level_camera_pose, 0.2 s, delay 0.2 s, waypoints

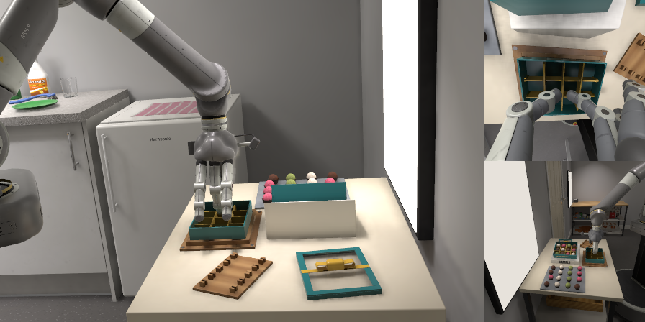R -88 443 1185, -1 99 -12, -11 -12 -99, 7, tips 0 -17 176, 30 110 169, 0 14 178, -30 109 169. Base. Camera 515, -2 28 96, 100 9 0
R478611546499599488489488401007t500500500i500500500m500500500r500500500 B500500500

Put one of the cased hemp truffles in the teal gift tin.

R478610546499599488490488401008i500514489r500515488
